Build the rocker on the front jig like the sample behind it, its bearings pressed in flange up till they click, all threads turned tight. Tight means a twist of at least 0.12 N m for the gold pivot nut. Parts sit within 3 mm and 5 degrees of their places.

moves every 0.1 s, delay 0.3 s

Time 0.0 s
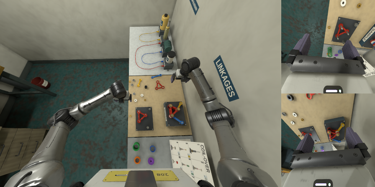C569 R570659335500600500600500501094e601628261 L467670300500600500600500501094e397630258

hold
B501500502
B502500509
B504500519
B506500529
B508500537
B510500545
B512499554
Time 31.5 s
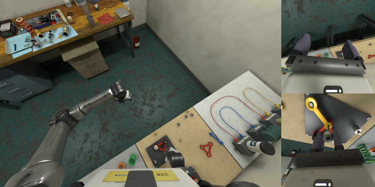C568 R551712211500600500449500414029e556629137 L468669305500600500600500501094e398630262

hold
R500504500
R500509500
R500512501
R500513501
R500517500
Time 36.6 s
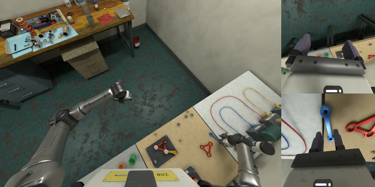C568 R667721235500600500431500428032e618635183 L468669305500600500600500501094e398630262

R499522500500500500477
R500517500
R500510500
R500505500
hold
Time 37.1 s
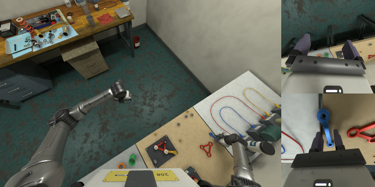C568 R666730234500600500431500428032e616638188 L468669305500600500600500501094e398630262

hold
hold
R497490499500499500495
R492478498500496500500
R477471494500489500500
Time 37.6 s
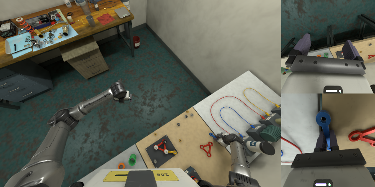C568 R666732234500600500431500428013e616639190 L468669305500600500600500501094e398630262

R460472491500481500500
R446480488500476500500e493483454
R440488487500472501500e492484461
R438493488500471501500e492486467
R437495487500471501500
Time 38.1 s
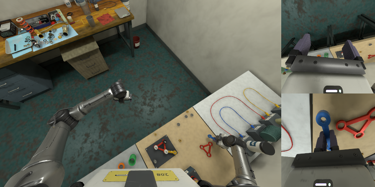C568 R654721231501600500446501416013e615635175 L468669305500600500600500501094e398630262

R438495487500471500500
R439495487500471500500
R438495487500471501500
R438495487500471501500
R439494487500471500500e496494491
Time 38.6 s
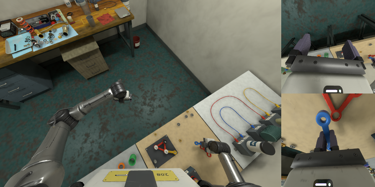C568 R622717225501600500496500400013e610627158 L468669305500600500600500501094e398630262

R438494487500471500500
R439494487500471501500
R439495487499472501500
R439494487500472500500
R438494488500471500500e489511502
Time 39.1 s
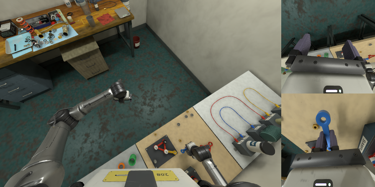C568 R589714218501600500547500412013e607624151 L468669305500600500600500501094e398630262

R438494487500471500500
R440495488500472501500
R441495488500473501500
R445496488500474500500
R453498490499478500500
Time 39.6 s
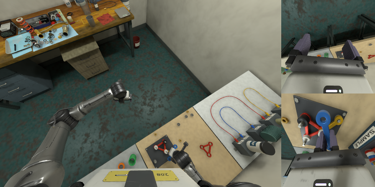C568 R557711211501600501585500448013e600628150 L468669305500600500600500501094e398630262

R462502492499482500500
R476505495500488500500e490510508
R487507497500494500500
hold
hold
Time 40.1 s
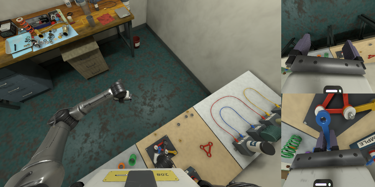C568 R532710206500600500599500486013e589637153 L468669305500600500600500501094e398630262

R500500500
hold
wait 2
R500504500
R500508500
R500511501500500501500
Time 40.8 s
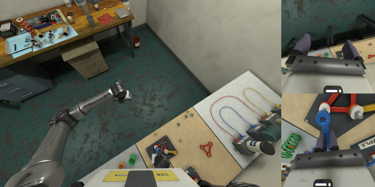C568 R530712205500600500599500489013e588639154 L468669305500600500600500501094e398630262

R501512500
R501516500
R500519500
R500517500
R500511500
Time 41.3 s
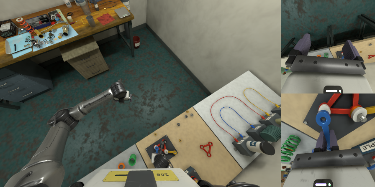C568 R530716205500600500599500489013e588640156 L468669305500600500600500501094e398630262

R500505500
hold
hold
R500500500500500500500
hold
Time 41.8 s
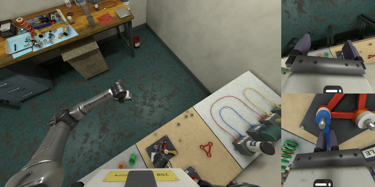C568 R530723205500600500599500489013e586641157 L468669305500600500600500501094e398630262

hold
hold
R500500500500500500512
hold
hold
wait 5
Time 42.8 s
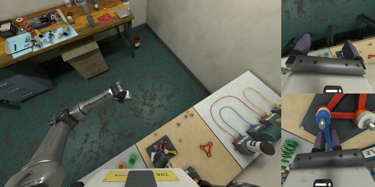C568 R530723205500600499599500489025e586641157 L468669305500600500600500501094e398630262

R500489500501500500500
R502477500501501500500
R511469500500509500500
R524469501500520500496
R541481502500534499500
R554494503500545499500
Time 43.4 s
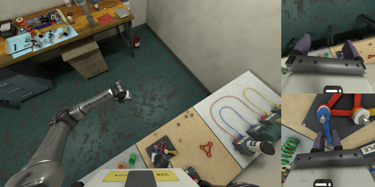C568 R531717205499600500599501487025e587640156 L468669305500600500600500501094e398630262

R560502504500551500500e502477477
R562504504500552500500e498481481
R563505504500552500500e491486484
R562505503500552499500e485492487
R562505503500552499500e483499492
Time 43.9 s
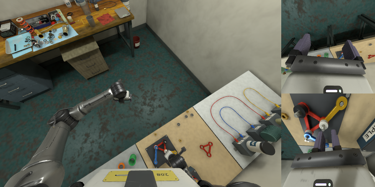C568 R555710207499600500565500424021e590628144 L468669305500600500600500501094e398630262

R562505504500553500500e482505498
R562505504500552500500e482511504
R562505504500552499500e483517510
R562505504500552499500e486523515
R562505504500552500500e490526521
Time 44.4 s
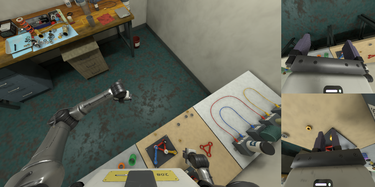C568 R588713209499600500475500403021e584625138 L468669305500600500600500501094e398630262

R562505504500552500500e495528528
R561505505499552500500e500528533
R559506505499551500500e506526536
R556506505500548500500
R547508504500539499500
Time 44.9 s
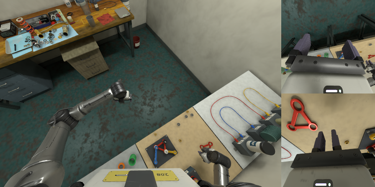C568 R621715211500600501407500464021e578636147 L468669305500600500600500501094e398630262

R535511503499530499500
R520513502499518500500
R509512502499508500500
R503507501
hold
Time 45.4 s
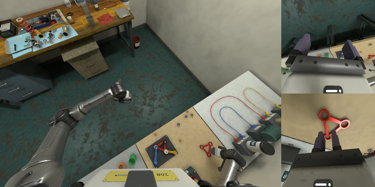C568 R646719212500600501407499536021e583647165 L468669305500600500600500501094e398630262

hold
hold
R499509501
R499517501
R499521501
R500521500
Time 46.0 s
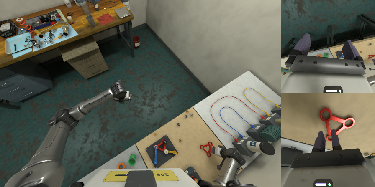C568 R647722212500600500408500539021e584648168 L468669305500600500600500501094e398630262

R500516500
R499510500500500500487
R500504500
R500502500
hold
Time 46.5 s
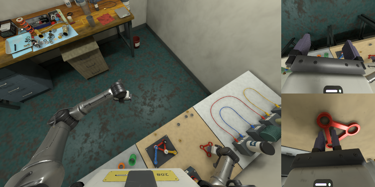C568 R647731213500600500408500539021e584650173 L468669305500600500600500501094e398630262

hold
hold
R488498501500493500500e496497490
R475495503500483500496
R459491504500472500500
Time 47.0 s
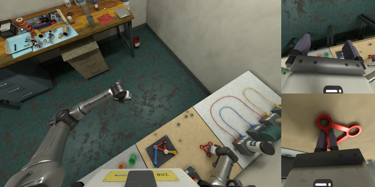C568 R647732213500600500408500539011e585651174 L468669305500600500600500501094e398630262

R448488506500464500500
R440486506500460500500e481485465
R438486506500459501500e487482467
R438486506500458501500e492482471
R438486507501457501500e496483475
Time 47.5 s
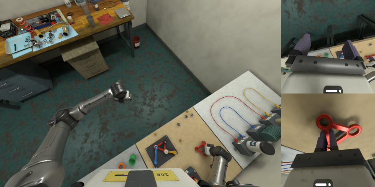C568 R631729214500600499400500502011e578648163 L468669305500600500600500501094e398630262

R438486506501457501500e500484479
R439486506500458501500e504486484
R438486507500458500500e507489490
R438486507500458500500e509493494
R438486506500458501500e511497499
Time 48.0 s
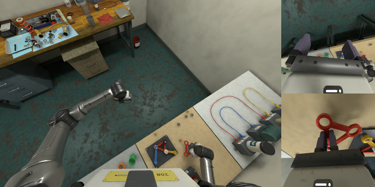C568 R599721218500600500427500432011e574639149 L468669305500600500600500501094e398630262

R439486506500458501500e511501505
R441486507500458500500e510506511
R444488506500461500500e508510515
R452492505499467500500
R462496504499473500500
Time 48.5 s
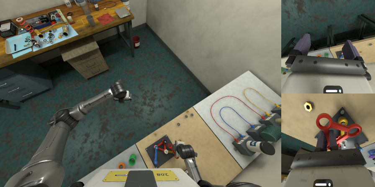C568 R566714221500600500494500400011e578636146 L468669305500600500600500501094e398630262

R475501503500482501500
R486505501500491501500
R495505500500496500500
R498502501500499500500
hold
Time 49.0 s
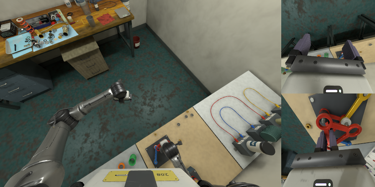C568 R543710223500600500548500412011e579641154 L468669305500600500600500501094e398630262

hold
R500504500
R500510500
R500514501
R500515501
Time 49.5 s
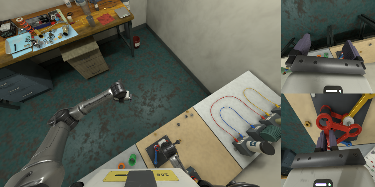C568 R541712223500600500551500414011e579642155 L468669305500600500600500501094e398630262

R500514500
R500512499
R500507500
hold
hold
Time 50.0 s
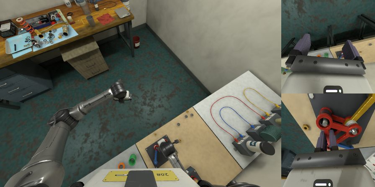C568 R541719224500600500551500414011e578643156 L468669305500600500600500501094e398630262

hold
R500500500500500500510
R500500500500500500509
hold
hold
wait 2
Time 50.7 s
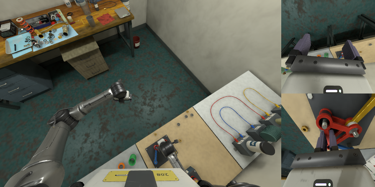C568 R541720224500600500551500414013e577644157 L468669305500600500600500501094e398630262

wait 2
R503489502e506498500
R507478506500499500527e511497500
R521475518500498500500e519500508
R534480530500497500500e527503519
R544490539500495500500
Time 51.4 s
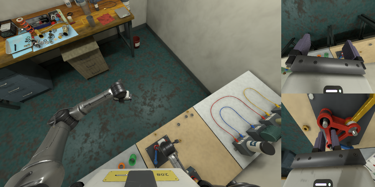C568 R542717224500600500551500414020e578644157 L468669305500600500600500501094e398630262

R547500542500495500500
R547506542500495500500
R548506542500495500500
R548506542500495500500
R548506543500495500500
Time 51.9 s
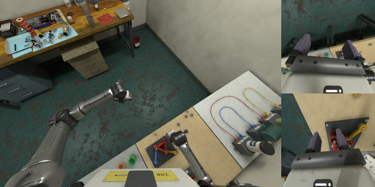C568 R562712242500600500557500418047e592645167 L468669305500600500600500501094e398630262

R548506542500495500500
R548506542500495500500
R547506541500495499500
R544506539501495499500
R537509533501496500500
